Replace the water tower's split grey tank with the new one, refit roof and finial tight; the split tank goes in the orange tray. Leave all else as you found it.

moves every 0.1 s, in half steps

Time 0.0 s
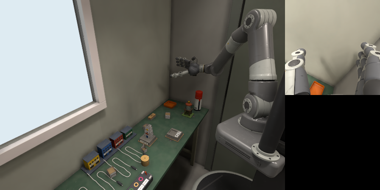C526 R562589544410507542537464585152t500408676i530590678m500590678r470590678e638510450

hold
R500494500
R500480500e500482500
R500464500e500464500
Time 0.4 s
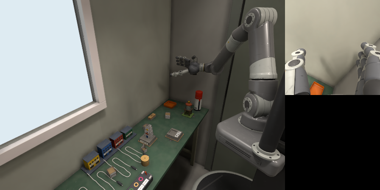C526 R562585544410507542537464585152t500408676i530590678m500590678r470590678e638509449

R500454500e498456499
R500456500e500458497
R500462500e502462501
R500476500e502470507
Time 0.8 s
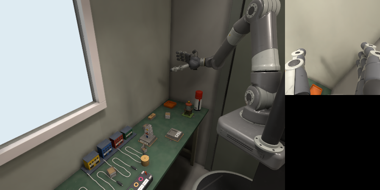C526 R562576544410507542537464585152t500408676i530590678m500590678r470590678e638499449

Re500488506
hold
hold
hold
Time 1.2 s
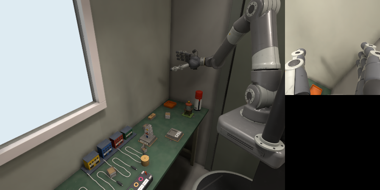C526 R562576544410507542537464585152t500408676i530590678m500590678r470590678e638498450

hold
R502504494498500493500t500507500i500493500m500493500r500493500
R505510488492500485500t500512500i500488500m500488500r500488500
R506514484488500477500t500511500i500489500m500489500r500489500
R508520481486500473500t500509499i500490499m500490499r500490499
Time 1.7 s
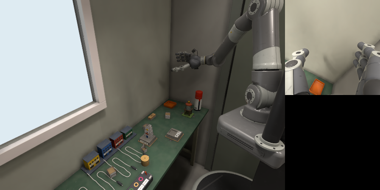C526 R563578542411518541533465587137t500418677i530579679m500579679r470579679e638496445

R511522478485502469500t500507499i500489499m500490499r500490499
R512524476484502466500t500506500i500489500m500489500r500489500
R512528476484502466500t500507500i500488500m500488500r500488500
R512532479484502466500t500507500i500488500m500488500r500488500
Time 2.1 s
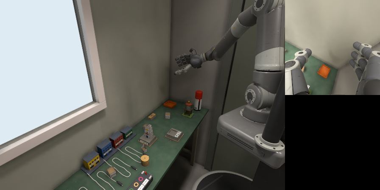C526 R566585537419544539526468591116t500426676i530565678m500566678r470566678e636492434

R514534478483500467500t500508499i500488500m500488500r500488500
R514534478482502466500t500509499i500488500m500488500r500488500
R514536478483502465500t500509499i500488500m500488500r500488500
R514540478484502466500t500510500i500495500m500495500r500495500
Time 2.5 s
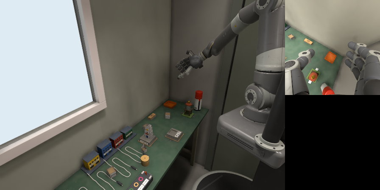C526 R569593531433567532520474595092t500436676i530550678m500551678r470551678e635491430

R515544479483502467500t500511500i500496500m500495500r500495500
R517548477483502467500t500511500
R518552476483502467500t500511500m500498500r500498500
R518552476482504466500t500506500i500495500m500495500r500495500
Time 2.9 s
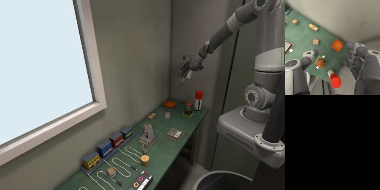C526 R573604526452585524516482597076t500448676i530547678m500546678r470546678e633492431

R519556477482504466500t500502500i500499500m500499500r500499500
R522560477483502467500t500507500i500496500m500497500r500497500
R524562478484502466500t500502500i500501500m500502500r500502500
R525566477483504465500
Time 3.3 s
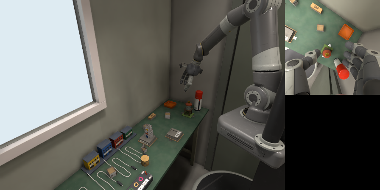C526 R579617521475596513515491598068t500453676i530544678m500544678r470544678e628494438

R522568477483504467500i500502500
R521564478485504471500
R518552481488502477500
R513536488493502484500
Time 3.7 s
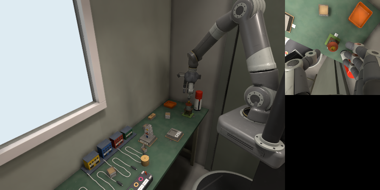C526 R584631516496600502516499599070t500452676i530545678m500546678r470546678e620498447

R507518495496502492500
hold
hold
R498500499500518500500
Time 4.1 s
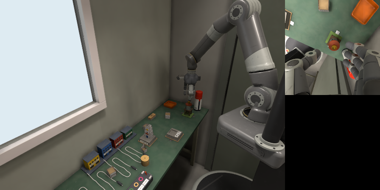C526 R585633516500600500517500598070t500452676i530545678m500546678r470546678e618500448

R500500500500542500500
R502500501500566500500
R502500501500584500500
R500500500500592500500
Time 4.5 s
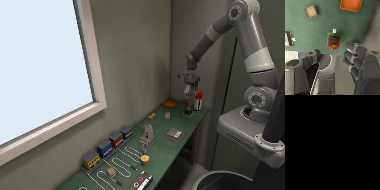C526 R585633516500600500560500580070t500452676i530546678m500546678r470546678e615500447

R499500502500592500500
R499500502500592500500
R500500503500592500500
R502498501500592500500
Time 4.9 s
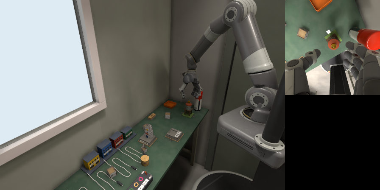C526 R585633516500600500598500520070t500452676i530546678m500546678r470546678e611500446

R500498500500592500500
R499500502500592500500
R500500503500590500500
R502500501501574498500
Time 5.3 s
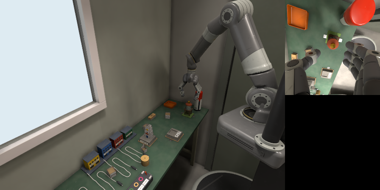C526 R585633516500600500588500452070t500452676i530546678m500546678r470546678e607501444

R500500500501554498500
R500500500500530500500
hold
hold
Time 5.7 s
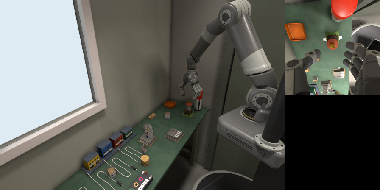C526 R585633517500600500572500430070t500452676i530546678m500546678r470546678e605501443

hold
R499504502500506500500t500504500i500496500m500496500r500496500
R500506500500514500500t500512500i500488500m500488500r500488500
R500510500500520500500t500512500i500488500m500488500r500488500
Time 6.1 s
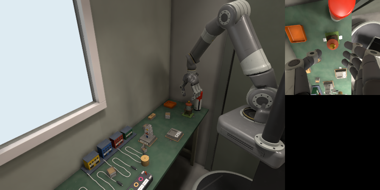C526 R585634517500600500567500426058t500458676i530539678m500539678r470539678e604502443

R502514501500526500500t500512500i500488500m500488500r500488500
R502516501500532500500t500501500i500499500m500499500r500499500
R502516501500534500500t500509498i500495499m500495499r500495499
R503514500500532500500t500504500i500496500m500496500r500496500
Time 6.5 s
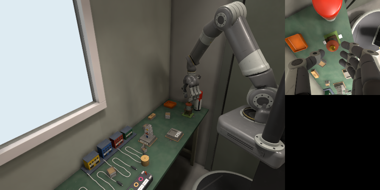C526 R585638517500600500547500412042t500467675i530531678m500532678r470532678e601503444

R502516501500532500500t500505500i500495500m500495500r500495500
R502516501500532500500t500501500i500499500m500499500r500499500e489508507
R502516501500532500500t500513496i500493498m500493498r500493498
R503516500500534500500t500502500i500498500m500498500r500498500
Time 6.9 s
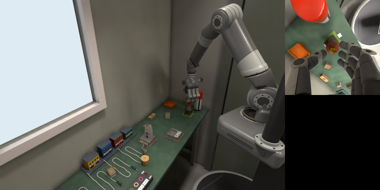C526 R585641517500600500523500403029t500474674i530526677m500526677r470526677e598505445

R500516500500532500500t500507498i500496499m500496499r500496499e467514496
R500514500500530500500t500496502i500502501m500501501r500501501e458518491
R500514500500528500500m500501501r500501501e461520490
R502514501500520500500e470518495
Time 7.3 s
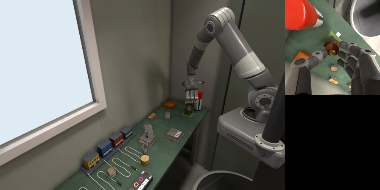C526 R585645517500600500501500400031t500472675i530527678m500527678r470527678e590509444

R502514501500512500500e477514499
hold
R500502500
R500500500
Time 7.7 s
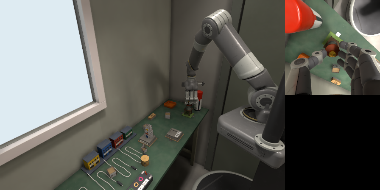C526 R586646517500600500497500400032t500471676i530527678m500527678r470527678e587511444

hold
Rt500504500i500496500m500496500r500496500
Rt500505500i500490500m500495500r500495500
Ri500495500m500495500r500495500
Rt500505500i500495500m500495500r500495500
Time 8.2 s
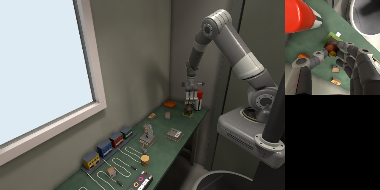C526 R586646517500600500497500400023t500476676i530520678m500522678r470522678e587511444

Rt500505500i500497500m500495500r500495500
Rt500501500i500499500m500499500r500499500
Rt500503499i500498499m500498499r500498499
Ri500499499r500499499
hold
Rt500504499i500498500m500496499r500498500
R500500500501498498500t500505498
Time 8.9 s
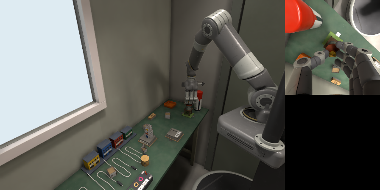C526 R586646517500600499498499400019t500479676i530517677m500520678r470518677e587511444

R500500500501478498500e493502496
R500500500500454500500i500499500m500495499
R500500500500426500500t500505499i500499500r500499500
R501502498500404500500
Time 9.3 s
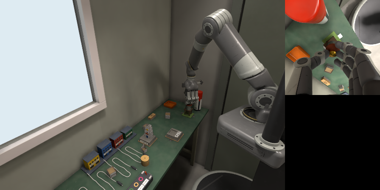C526 R585646518501600500531500405017t500479675i530515677m500520678r470516677e589510445

R501502498500396500500
R501502498500396500500
R501500498499394502500
R500500500499394502500t500506498i500499500m500495499r500499500
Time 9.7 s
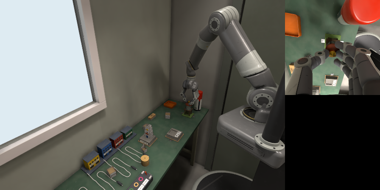C526 R586646517501600500590499457017t500479676i530515677m500519678r470516677e597507449

R500502500502396501500t500507498i500498500
R501502498502396501500t500508497m500494498r500498499
R503500500500394500500i500498499
R502500501500394500500t500509497m500493498r500498499
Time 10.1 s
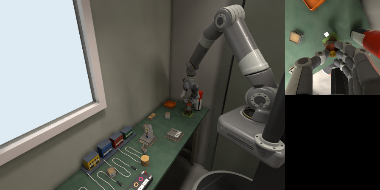C526 R585646517501600500594499535017t500480676i530513677m500520678r470514677e604505452

R502500501499396502500
R502500501499396502500
R502502501500396500500t500508497
R502502501500394500500t500507497
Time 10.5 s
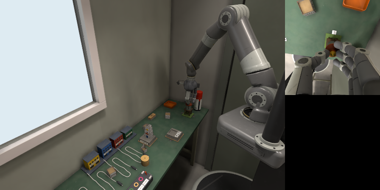C526 R585646517500600501539499592016t500480676i530512676m500520678r470513676e611504455

R502500501499394502500
R502500501499394502500t500506498m500494499
R502500501500396500500
R500502503500396500500m500493498
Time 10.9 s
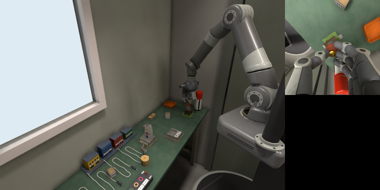C526 R586646517500600501460499592017t500480676i530512676m500520679r470513676e617504457

R499502502498394499500
R500500500498394499500i500501501r500501501
R500502500497396500500
R500502500499396502500m500494498
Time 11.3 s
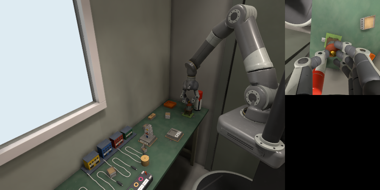C526 R586646517500600500406500534017t500480676i530513677m500520678r470514677e623505461

R500502500500394500500t500505498
R498502499500394500500m500495499
R498502499498394499500t500504499i500501500r500501500
R500500500498396499500
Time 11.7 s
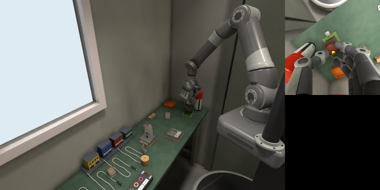C526 R586646517500600500411500455017t500480676i530513677m500520678r470515677e629506464

R500500500500396500500
R500502500500394500500
R501502498500396500500
R501502498500396500500t500503499m500496499
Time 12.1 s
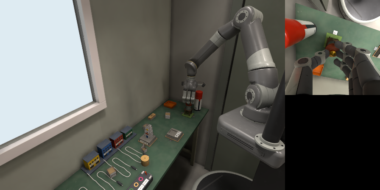C526 R586646518500600500471500404017t500480676i530514677m500520679r470515677e635508467

R501502498500396500500e539516519
R501502498500400500500
R500500500500418500500
R500500500500436500500
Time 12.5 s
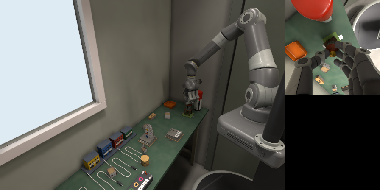C526 R585646517500600500542500409017t500479676i530514677m500519679r470515677e642511471

R500502500500464500500
R501502498500488500500
hold
hold
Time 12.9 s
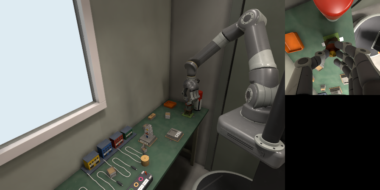C526 R585646517500600500557500418017t500479676i530514677m500519679r470515677e644511471

Rt500502499m500498499
Rt500501500m500499500
Rt500499500i500502500m500502500r500502500
R500500500500502500500t500497500i500503500m500503500r500503500
R500500500500522500500t500496500i500505500m500504500r500505500
R500500500500548500500t500494500i500508500m500505500r500507500
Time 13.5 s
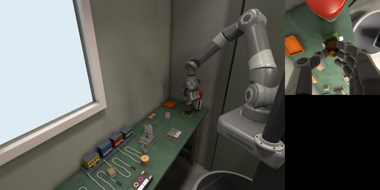C526 R586646517500600499546499411024t500476676i530518677m500523679r470519677e643511471

R500500500500576500500t500496500
R500500500500596500500i500505501m500502500r500504501
R500498500501602498500
R500498500501604498500
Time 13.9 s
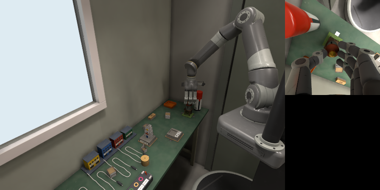C526 R586646517500600500476500403030t500473676i530524678m500525679r470524678e637509468

R500500500500606500500i500501500r500501500
R500500500500606500500
R500500500500604500500
R500500500500604500500
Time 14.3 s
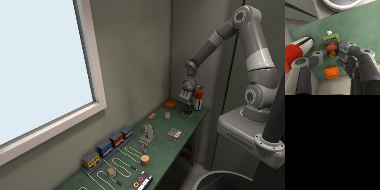C526 R586646517500600500413500451030t500473676i530525678m500525679r470525678e631507465

R502500501500604500500
R500498500500604500500
R500498500500606500500
R500500500500606500500
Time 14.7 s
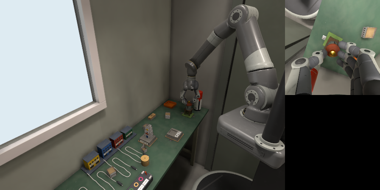C526 R586646517500600500405500530030t500473676i530525678m500525679r470525678e625505462

R500502500500604500500
R500500500500604500500
R500498500500606500500
R500500500500606500500
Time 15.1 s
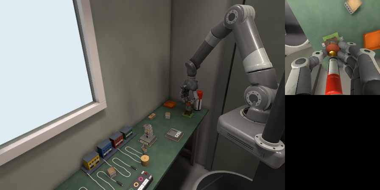C526 R586646517499600500456500590030t500473676i530525678m500525679r470525678e619505459

R500500500500604500500
R500500500500604500500
R500500500500606500500
R500500500498604499500
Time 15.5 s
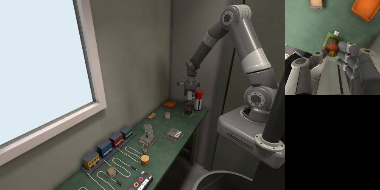C526 R586646517500600500535500594030t500473676i530525678m500525679r470525678e613504456

R500500500498604499500
R500500500501604498500e476500488
R500500497501604498500
R501500498500604500500
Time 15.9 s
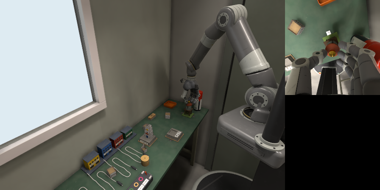C526 R586646517500600500592500540030t500473676i530525678m500525679r470525678e607505453

R500500500500606500500
R500500500500606500500
R500500500500604500500
R500500500501604498500
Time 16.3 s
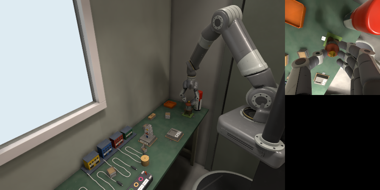C526 R586646517500600500592500461030t500473676i530525678m500525679r470525678e600506450

R500500500501604498500
R500500500500604500500
R500500500500606500500
R500500500500602500500
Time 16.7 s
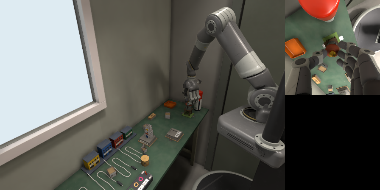C526 R586646517500600500535500406030t500473676i530525678m500525679r470525678e592509446

R500502500500584500500
R502502501500560500500e453524481
R500500500500532500500
R498498499500510500500
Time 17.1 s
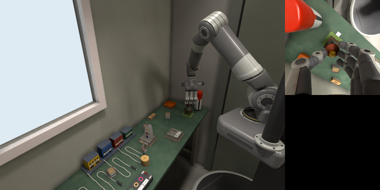C526 R585646517500600500497500400030t500473676i530525678m500525679r470525678e583513442

hold
R502500501
Rt500505500i500496500m500494500r500496500
Rt500506500i500495500r500495500
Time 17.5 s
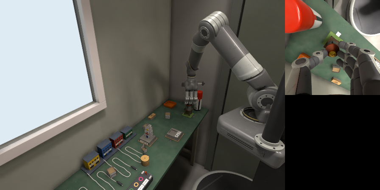C526 R586646517500600500497500400025t500474676i530523678m500523679r470523678e584513442

Rt500506500i500495500m500494500r500495500
Rt500502499i500499500m500498499r500499500
Rt500507497i500497499m500495498r500497499
Rt500512495i500495498m500493497r500494498
R500500500500496500500t500517493i500492497m500490496r500491497
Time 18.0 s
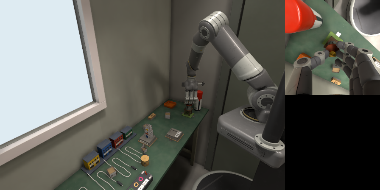C526 R586646517500600500497500400017t500479675i530518677m500520678r470518677e584513442

R500500500500478500500t500517493i500493497m500488496r500492497
R500500497500454500500t500517493i500494498m500487496
R500500497500426500500t500515494i500497500
R500500497500404500500t500513495i500499500r500500501
